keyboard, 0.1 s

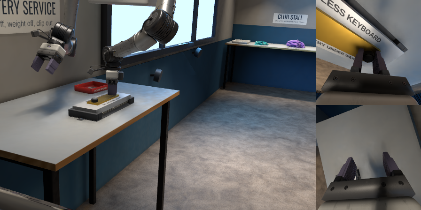R -443 250 1332, -32 76 -56, -87 0 49, 70. L -190 377 1518, 0 100 0, -6 0 100, 27. Base. Camera 442, 1 27 96, 100 -5 0

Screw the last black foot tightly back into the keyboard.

L> x27
